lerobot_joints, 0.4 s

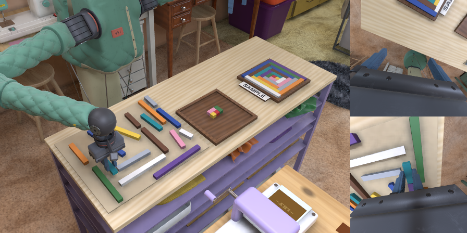R joints 124 73 -123 95 99 -89 30, 728 -624 66, 0 0 -100, -18 -98 0, 19. L joints 116 59 -86 114 113 -108 59, 630 301 292, 0 0 -100, 0 -100 0, 110. Torso joints 468. Camera 1384 -1063 983, -47 57 -67, 77 64 0
{"right_j1.pos": 123.6, "right_j2.pos": 73.2, "right_j3.pos": -122.8, "right_j4.pos": 95.0, "right_j5.pos": 99.2, "right_j6.pos": -88.7, "right_j7.pos": 29.6, "right_grip.pos": 17, "left_j1.pos": 115.6, "left_j2.pos": 59.1, "left_j3.pos": -85.6, "left_j4.pos": 113.7, "left_j5.pos": 113.2, "left_j6.pos": -107.9, "left_j7.pos": 58.9, "left_grip.pos": 100, "t1.pos": 468.1}

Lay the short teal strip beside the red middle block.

{"right_j1.pos": 122.7, "right_j2.pos": 69.8, "right_j3.pos": -121.2, "right_j4.pos": 97.0, "right_j5.pos": 100.3, "right_j6.pos": -88.3, "right_j7.pos": 28.3, "right_grip.pos": 14, "left_j1.pos": 115.7, "left_j2.pos": 59.1, "left_j3.pos": -85.6, "left_j4.pos": 113.6, "left_j5.pos": 113.2, "left_j6.pos": -107.9, "left_j7.pos": 58.8, "left_grip.pos": 100, "t1.pos": 467.2}
